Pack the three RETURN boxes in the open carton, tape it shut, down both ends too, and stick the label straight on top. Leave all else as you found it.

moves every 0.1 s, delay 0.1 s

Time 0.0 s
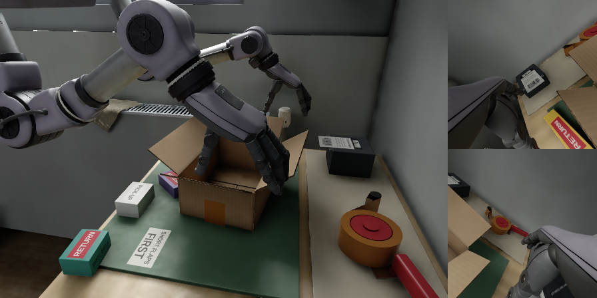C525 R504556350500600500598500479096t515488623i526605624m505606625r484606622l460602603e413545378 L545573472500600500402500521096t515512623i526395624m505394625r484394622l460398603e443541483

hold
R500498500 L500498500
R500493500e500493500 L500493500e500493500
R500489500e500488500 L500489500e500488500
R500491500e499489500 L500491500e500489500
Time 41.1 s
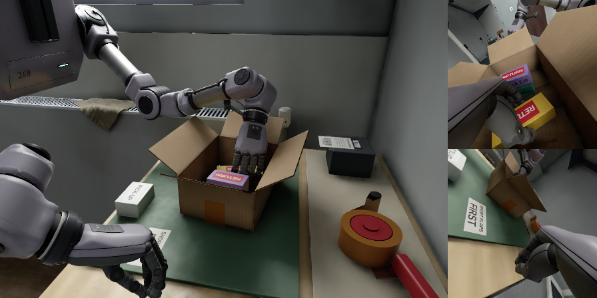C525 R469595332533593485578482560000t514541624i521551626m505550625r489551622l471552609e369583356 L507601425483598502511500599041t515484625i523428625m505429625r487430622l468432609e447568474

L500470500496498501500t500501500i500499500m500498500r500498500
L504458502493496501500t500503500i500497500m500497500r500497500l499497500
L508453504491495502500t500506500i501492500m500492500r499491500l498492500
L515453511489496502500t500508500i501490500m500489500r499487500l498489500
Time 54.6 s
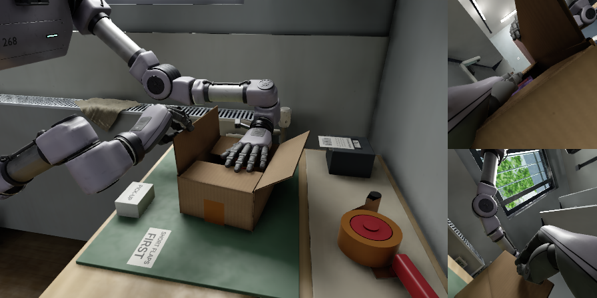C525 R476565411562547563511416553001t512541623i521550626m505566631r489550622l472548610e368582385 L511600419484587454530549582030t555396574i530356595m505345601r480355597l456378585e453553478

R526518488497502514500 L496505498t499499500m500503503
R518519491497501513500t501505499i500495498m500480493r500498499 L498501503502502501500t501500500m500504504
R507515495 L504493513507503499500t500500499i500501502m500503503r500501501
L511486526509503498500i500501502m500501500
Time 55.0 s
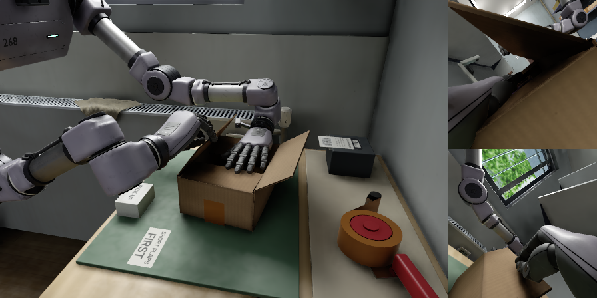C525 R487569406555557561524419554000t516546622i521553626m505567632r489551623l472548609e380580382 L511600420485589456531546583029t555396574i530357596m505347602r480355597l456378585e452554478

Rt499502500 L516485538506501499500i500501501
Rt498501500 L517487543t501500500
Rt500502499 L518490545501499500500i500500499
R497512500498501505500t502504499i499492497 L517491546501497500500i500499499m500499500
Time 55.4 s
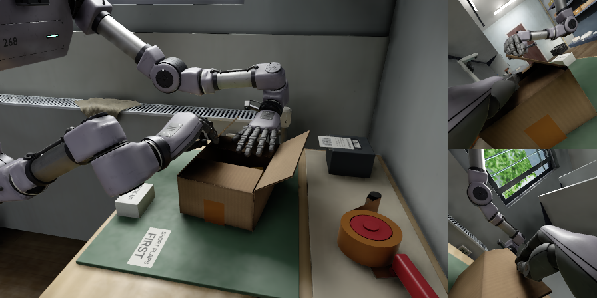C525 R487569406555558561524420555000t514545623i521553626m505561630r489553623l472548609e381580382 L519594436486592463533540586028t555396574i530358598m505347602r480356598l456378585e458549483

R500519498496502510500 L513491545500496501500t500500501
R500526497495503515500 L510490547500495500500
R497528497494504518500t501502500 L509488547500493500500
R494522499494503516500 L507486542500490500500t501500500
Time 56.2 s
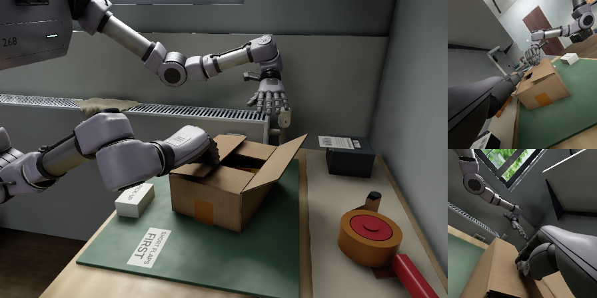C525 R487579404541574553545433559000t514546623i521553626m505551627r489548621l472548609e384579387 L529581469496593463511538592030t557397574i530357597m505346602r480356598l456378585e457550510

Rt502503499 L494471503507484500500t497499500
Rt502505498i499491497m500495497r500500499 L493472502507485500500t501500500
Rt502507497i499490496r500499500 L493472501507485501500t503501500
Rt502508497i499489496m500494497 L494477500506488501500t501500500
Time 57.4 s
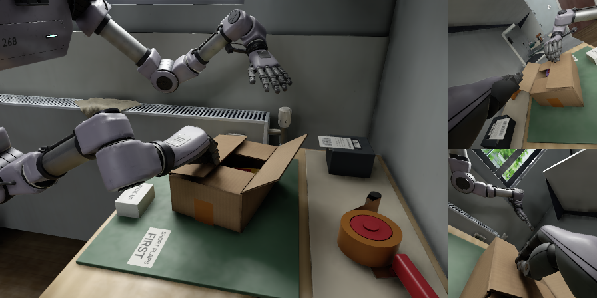C525 R487579404541575552545433559000t514546622i521553626m505552627r489550621l472548609e384579387 L526562472506597478478523595030t556397574i530357597m505346602r480356598l456378585e449557516

hold
hold
Lt502501501i500501502
Lt515514508i499509509m500506505r500501501
Lt522542527i497521519m500520515r501509509l501503504
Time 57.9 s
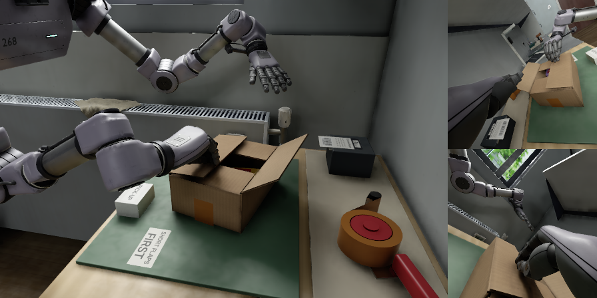C525 R487579404541575552545433559000t514546622i521553626m505552627r489550621l472548609e384579387 L525563472506597478478523595029t556396574i530357597m505346602r480356598l456378585e449557516

Lt505571543i497529522m500533520r502522517l502507508
Lt465589542i497527517m500533515r503526518l503514514
Lt444577525i498519510m500524509r503527514l503515513
Lt455548507m500515503l502510508
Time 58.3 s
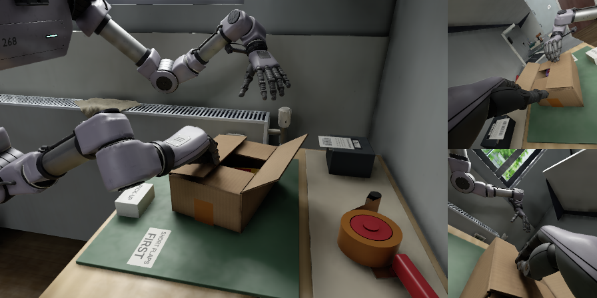C525 R487579404541575552545433559000t514546622i521553626m505552627r489550621l472548609e384579387 L525563472506597478478523595066t566463617i527385620m505378622r482376614l457385593e449557516

Ri499492498 Lt478523497r501510504l501506504
Rt501501499 Lt488508497l501504502
L505499491500499501500t493497500i500503501m500504500r500505501l501505503
L516497472501497502500t495491501i499506501m500507500r501507500l501506504
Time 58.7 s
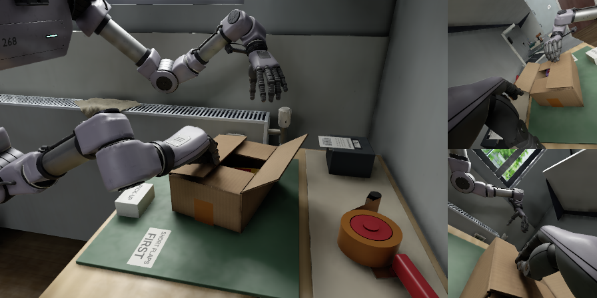C525 R487579404541575552545433559000t514546622i521553626m505552627r489550621l472548609e384579387 L525563472506597478478523595096t520511623i526394624m505393625r484393622l460396602e449557516

Rt502503500i499494498m500497498l499504500 L523495455502494504500t498488501i499509501m500510500r501509500l502507504
Rt502505499i499493497m500497497 L525494449503491506500t500488500i499510500m500511500r501510500l502507503
Rt502506499 L524494450503488506500t500489500i499510500m500511500r501510500l502507503
Rt502506498i499491496m500496497 L522496449504487507500t500495500i499510500m500511500r501511500l502508503
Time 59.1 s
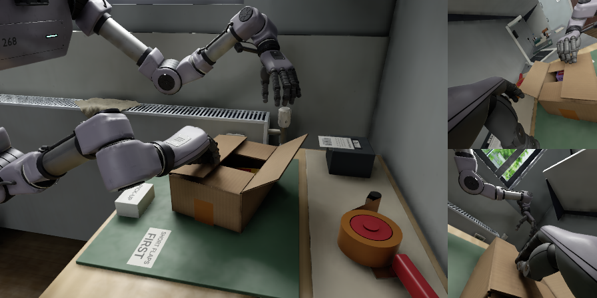C525 R487579404541575552545434559000t514546622i521553626m505552626r489550621l471551609e384579387 L534561456501598480468519593079t515499624i525405626m505404625r485403622l462405607e456553496

Rt502507498m500495498 L520500447505487507500t500494500i500504500m500505500r501510500l502508502
Rt502507497i499489496m500494497 L517504447505487507500i500504500m500505500r500504500l502507501
Rt502508497r500499500 L513509447505488506500t500497500i500504500m500504500r500503500
Rt502503499i499490497m500493498r500500501l501496500 L509515448505489506500t500494500i500503500m500502500
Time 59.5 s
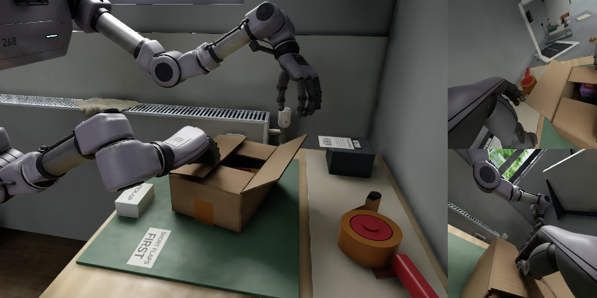C525 R487579404541575552545434559000t514548622i521554626m505552626r489550621l471552609e384579387 L542561434493599486449508586063t515491624i524413626m505413625r486415622l464415610e460542474

Rt501501500i499491497m500494498 L501523452505488506500t499500500i500500499r500501500
L489531461506487507500t500499500i500501500m500501500
Rt501500500i499494498m500498498r500500499l500501500 L479527477503490505500t500502500
Rt501501500m500497498l499503500 L476508498497497501500
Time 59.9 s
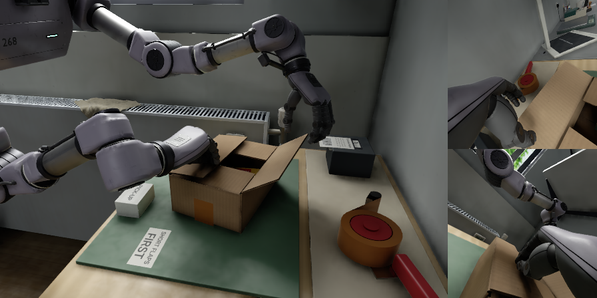C525 R487579404541575552545434559000t514546623i521553626m505551627r489550622l472549610e384579387 L542570415484598492435496576058t515488624i524415625m505415625r486416622l464416609e459534459

Rt501502499i499493497 L476492513492503499500
Rt502504499i499491497m500496498 L477487518489506498500t500501500
Rt502506498m500495497 L476491518488508499500
Rt502508497i499490496 L474497520488509501500i500504500
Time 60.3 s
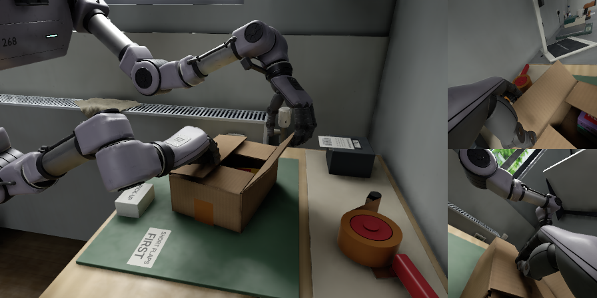C525 R487579404541575552545434559000t515547622i521554626m505552626r489550621l471552610e384579387 L532569417485597483435504576059t515489624i524414625m505416625r486416622l464416609e450547461

Rt501506497 L474502520489509502500
Rt502508497i499489496 L473505519492508501500i499505500
Rt501504499i499490497m500494498l501497500 L474508517496506501500i499506500
R499502501t501501500i499491498 L476514515500504501500i499507500
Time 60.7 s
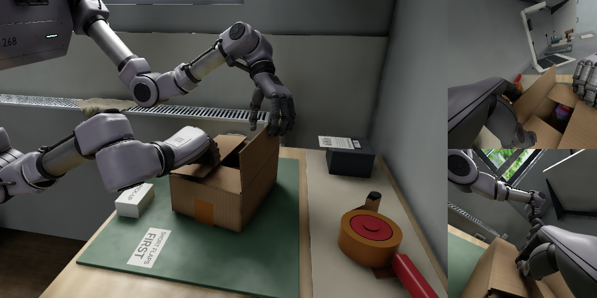C525 R487579404541575552545434559000t514547622i521554626m505552626r489550621l471552610e384579387 L521568424482594470445516582059t515490624i524413625m505416625r486416622l464416609e445558471

L479518513504503501500i499508500
Rt501499500i500495498m500498498r500501500l500502499 L481523510509503503500
Rt501501500i500495498m500498498 L485522507510503504500i499509499
Rt502503499i500494498l499504500 L491515504507503504500
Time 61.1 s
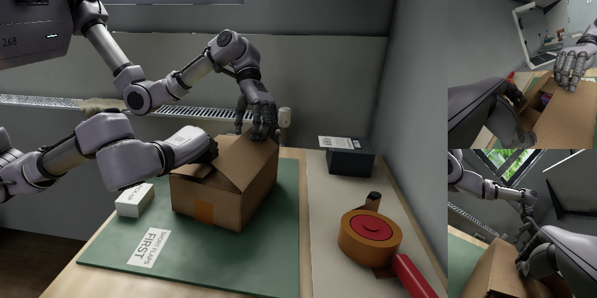C525 R487579404541575553545434559000t514545623i521552626m505551626r489550621l472548609e384579387 L512575430480595475449512585059t515490624i524416625m505414625r486416622l464416609e438564473

Rt502507498i499493497m500496498 Lm500506501
L494510501m500508501r500501500
Rt503508498i499492497 Lm500509501
R498498500500501497500t503505498i500498499m500498498r500502500 L497503499500500502500t500504500i500501501m500506501r500497500l499496500
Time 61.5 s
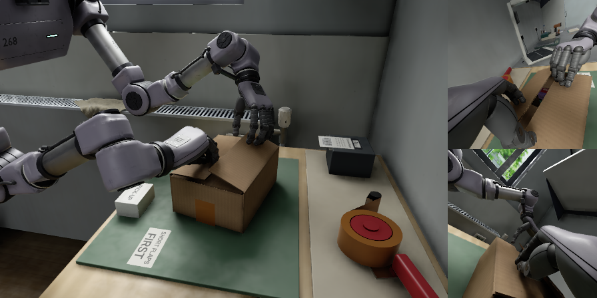C525 R486580405541575553546434559000t513546623i521551626m505552626r489551621l472547607e384579388 L511576431479596479450508586060t515490624i524418625m505411625r486415622l464416609e438564472

R493491501502503492500t502492500i501507500m500509500r499510501l497513503 L504489496495499501500t500508500i500496501m500502501r499492500l499494499
R488483504504504487500t501476501i502520500m500517500r498518501l495522503 L512475493493498500500t500511500i501490501m500497501r499490500l498493498
R485477507505502485500t501471502i502524499m500521500r498520501l495523501 L520465490494498500500t500511500i501484500m500489500r499489500l498491497
R484470508504500485500t500470501i502519499m500514499r499514500 L520461492496500498500t500511500i502483499m500486500r499490500l498491496
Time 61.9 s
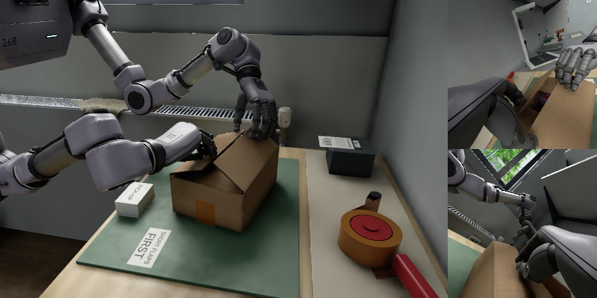C525 R484575405550568553541427555003t515540622i521558626m505560626r488561622l469560610e379581388 L513571429480594472448514584068t515497624i524413626m505413626r485409622l463411609e440563473

R484465509502499487500t500478499i501510499m500511499r499511500 L512460500498505493500t500511499i501490499m500486499r499490500l498491496
R488466501503501493500t500491500l499505499 L504467505499506492500t500508498i501493498m500490499r499492500l499494497
R498471481505505503500t500501500 L500482505500503495500i500497499
R508478462507509511500t500505501 L500496500
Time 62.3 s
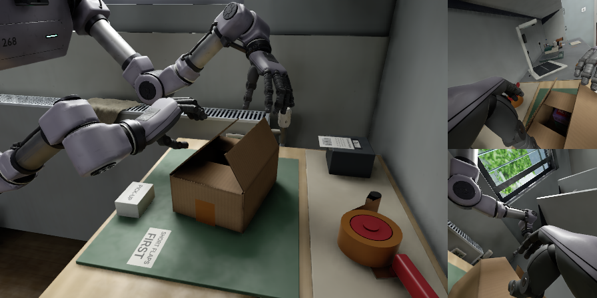C525 R479561408562556555528419552052t515510623i523578625m505577625r487577622l466576610e372582389 L519554428486594469454521586096t515510624i526397625m505396625r484396622l460399604e449556474

R513482453508511513500m500501500
R514487454508511513500
R515491455508512513500t500501500
R516494453507512513500
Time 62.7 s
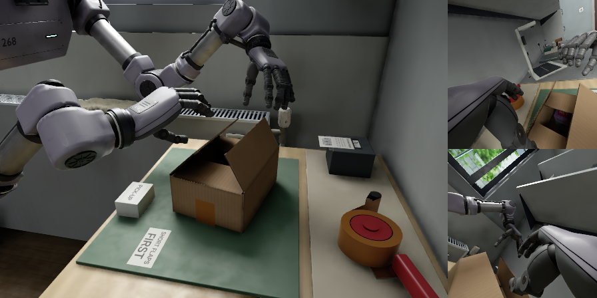C525 R483553389559561553549421537049t515514624i523578625m505578625r486579622l465579609e374579369 L519553428487594470454521586096t515512623i526395624m505394625r484394622l461399604e449555473

R516496450507512513500
R515499450507512513500
R514501451507512513500
R514501452508512513500
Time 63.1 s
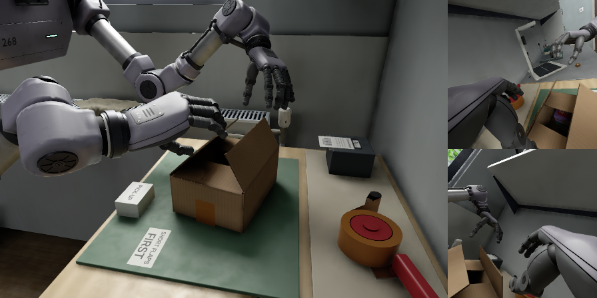C525 R489551368555567550568429519048t515515624i523578625m505579625r486579622l465579609e376573352 L519553428487594469454521586096t515512623i526395624m505394625r484394622l461399604e449555474

R513501452507512513500
R512501452507512514500
R511500453507512514500
R511499454507511513500
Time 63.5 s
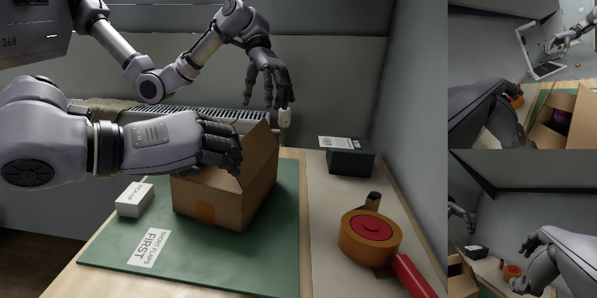C525 R494551347550571549583444498048t515515624i523578625m505579625r486579622l465579609e379565340 L519553428487594470454521586096t515512623i526395624m505394625r484394622l461399604e449555474

R510498455507511513500
R508498466505509511500
R504499483502505505500
R501500497500502501500
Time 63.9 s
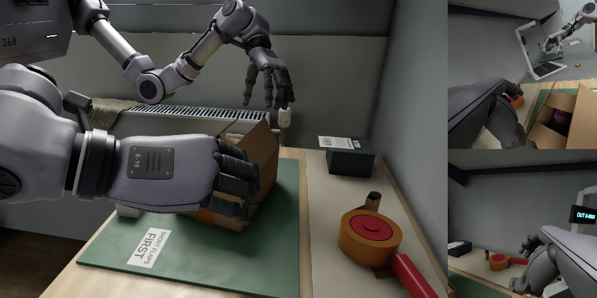C525 R498550330544575550590460481048t515515624i523578625m505579625r486579622l465579609e385558334 L519553428487594470454521586096t515512623i526395624m505394625r484394622l461399604e449555474

hold
hold
hold
hold
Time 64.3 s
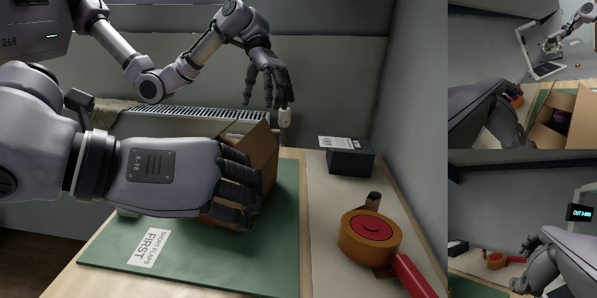C525 R498550328544575549590463478048t515515624i523578625m505579625r486579622l465579609e385558334 L519553428487594470454521586096t515512623i526395624m505394625r484394622l461399604e449555474

R501501501 L500499500
hold
hold
hold
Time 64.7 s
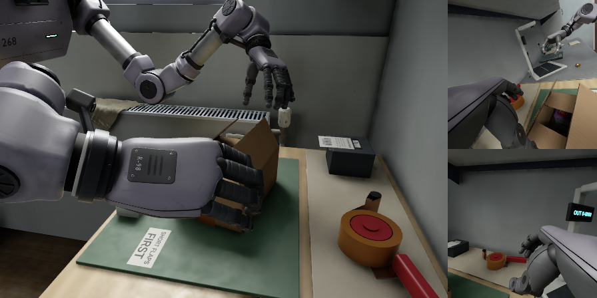C525 R499550328544575549590462478048t515515624i523578625m505579625r486579622l465579609e386558334 L519553428487594470454521586096t515512623i526395624m505394625r484394622l461399604e449555473

hold
hold
B500499502
B502496510
B504489523
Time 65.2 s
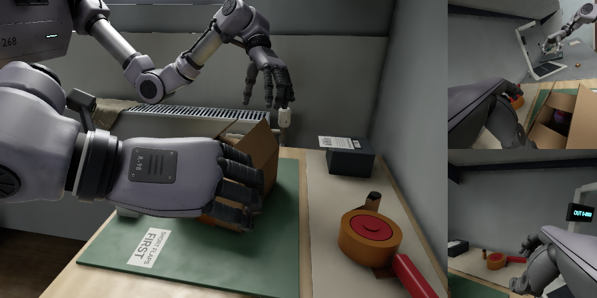C525 R499550328544575549590462478048t515515624i523578625m505579625r486579622l465579609e386558334 L519553428487594470454521586096t515512623i526395624m505394625r484394622l461399604e449555473

B507482538
B510476552
B512472562
R501499500 B513469568
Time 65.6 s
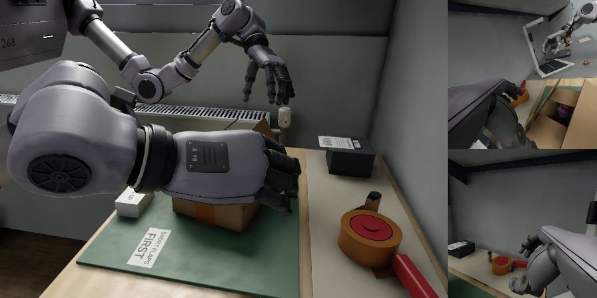C525 R509551334539576552592462486048t515515624i523578625m505579625r486579622l465579609e399558329 L521553435489594469447521582096t515512623i526395624m505394625r484394622l461399604e447555475

L501500500 B514467571
B514468571
B514470567
B512472561
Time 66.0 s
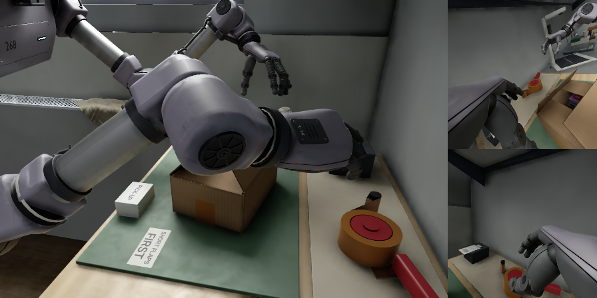C525 R535550354526576560592463508048t515515624i523578625m505579625r486579622l465579609e426558324 L523553455497594467429522567096t515512623i526395624m505394625r484394622l461399604e442555476

B510476552
B508482540
B505488526
B502495512
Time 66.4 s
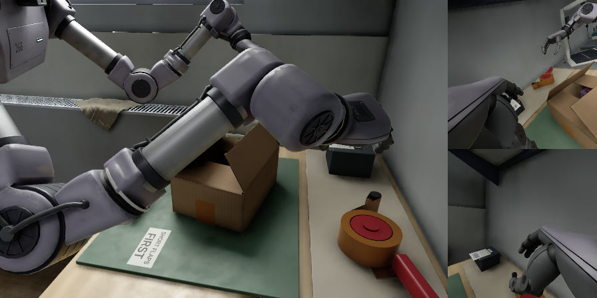C525 R549550370516576563590463522048t515515624i523578625m505579625r486579622l465579609e447558323 L521553468502594467419522555096t515512623i526395624m505394625r484394622l461399604e438555476

hold
hold
hold
hold
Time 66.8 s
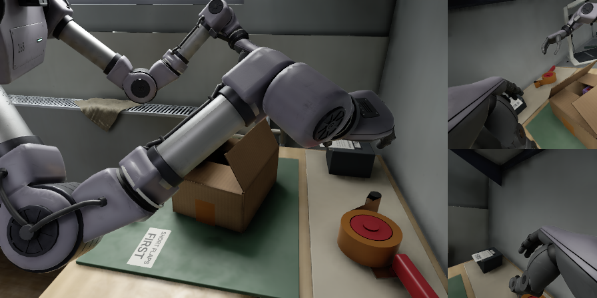C525 R551550373514576564590462524048t515515624i523578625m505579625r486579622l465579609e449558324 L521553470503594467418521553096t515512623i526395624m505394625r484394622l461399604e437555476

hold
hold
R500502500 L500501500
R500507500e500507500 L500507500e500507500
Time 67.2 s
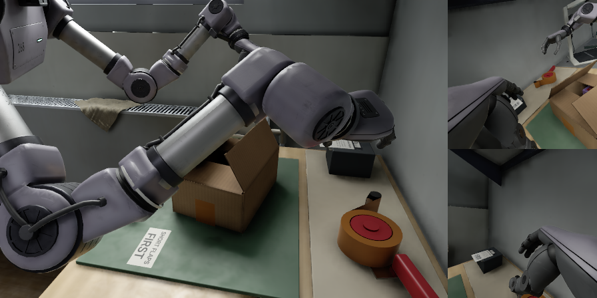C525 R551550373515576564589462524048t515515624i523578625m505579625r486579622l465579609e449558324 L521553470503594467418521553096t515512623i526395624m505394625r484394622l461399604e437555476

R500514500e500515500 L500515500e500515500
R499522500e500521500 L499522500e499521500
R500526500e499522501 L500526500e498523500
R500524500e499522501 L500524500e499522500
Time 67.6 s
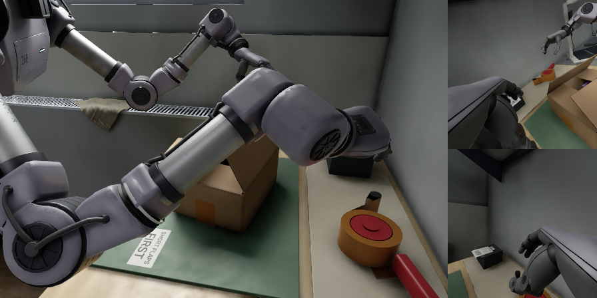C525 R551556373514576564589462524048t515515624i523578625m505579625r486579622l465579609e449564324 L521559470503594467418521553096t515512623i526395624m505394625r484394622l461399604e437561476

R500521500e500521500 L500521500e500521500
R500521500e500521500 L500521500e500521500
R500520500e500520500 L500520500e500520500
R500517500e501519500 L500517500e501519500
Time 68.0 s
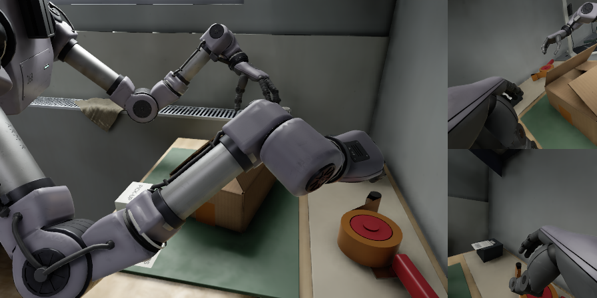C525 R551567373515576564589462524048t515515624i523578625m505579625r486579622l465579609e449573324 L521569470503594467418521553096t515512623i526395624m505394625r484394622l461399604e437570476

R500512500e502517499 L500512500e503516501
hold
hold
hold
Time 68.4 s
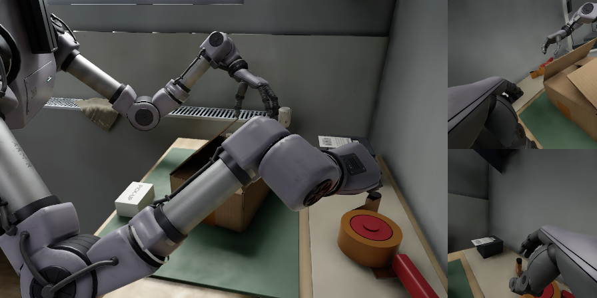C525 R551572373515575564589462524048t515515624i523578625m505579625r486579622l465579609e449580323 L521574470503594467418521553096t515512623i526395624m505394625r484394622l461399604e437577476

L500501500
hold
R500500500
R501500500
R512504492501502504500
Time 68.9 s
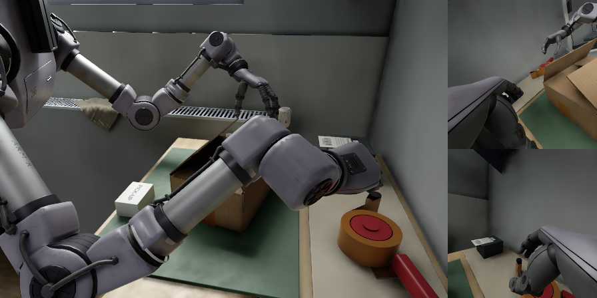C525 R551572373515576564589462524048t515515624i523578625m505579625r486579622l465579609e449580323 L521575470503594467418521553096t515512623i526395624m505394625r484394622l461399604e437577476

R527509481501504510500
R536511473501505512500
R535511470501506512500
R532512466501506512500
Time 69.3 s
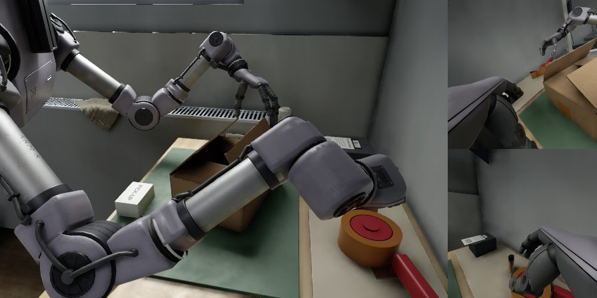C525 R560575366509576565594473519048t515515624i523578625m505579625r486579622l465579609e457575326 L521575470503594467418521553096t515512623i526395624m505394625r484394622l461399604e437577476

R528511464501505509500
R524517465500506508500
R518527470500506508500
R510525481500504505500
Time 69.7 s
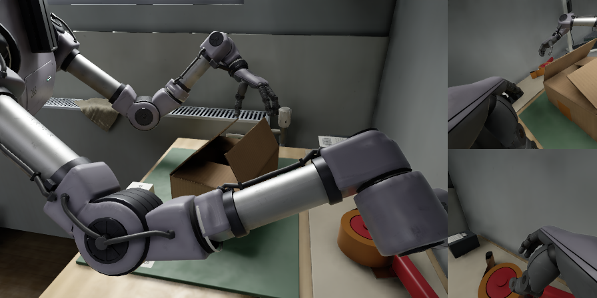C525 R572581351502575566599487511048t515515624i523578625m505579625r486579622l465579609e468563329 L521575470503594467418521553096t515512623i526395624m505394625r484394622l461399604e437577476

hold
hold
R500501500
hold
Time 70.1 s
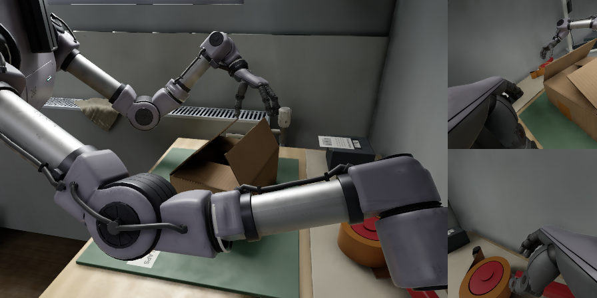C525 R575587346501575566599492508048t515515624i523578625m505579625r486579622l465579609e471560330 L521575470503594467418521553096t515512623i526395624m505394625r484394622l461399604e437577476

hold
hold
hold
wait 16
R502517497501502504500
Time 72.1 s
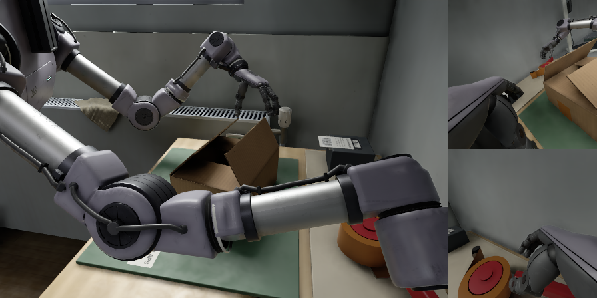C525 R575587346501575566599492508048t515515624i523578625m505579625r486579622l465579609e471560330 L521575470503594467418521553096t515512623i526395624m505394625r484394622l461399604e437577476

R504533494501504508500
R503535496500503506500
R502525498500502502500
R501515498500501501500
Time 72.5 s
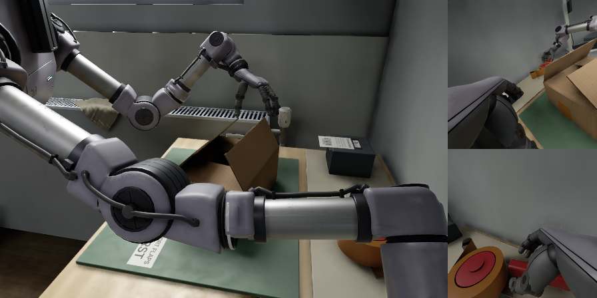C525 R576599345498574567600499504048t515515624i523578625m505579625r486579622l465579609e475556333 L521574470503594467418521553096t515512623i526395624m505394625r484394622l461399604e437577476

hold
hold
hold
hold
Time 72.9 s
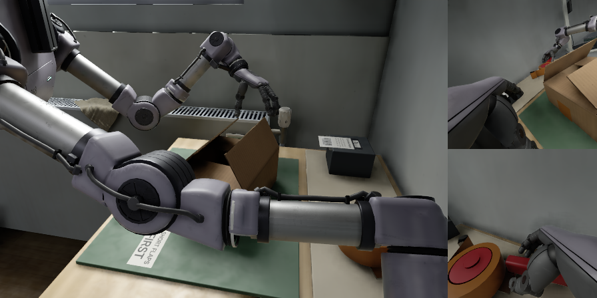C525 R576601344498574567600500503048t515515624i523578625m505579625r486579622l465579609e476554334 L521575470503594467418521553096t515512623i526395624m505394625r484394622l461399604e437577476

hold
Rt500503500i500497500m500497500r500496500l501497500
Rt500505500i500495500m500495500r500495500l501495500
Rr500495500
Rt500504500i500496500m500495500r500494500l501495500
Rt500504500i500496500m500495500r501494500l501495500
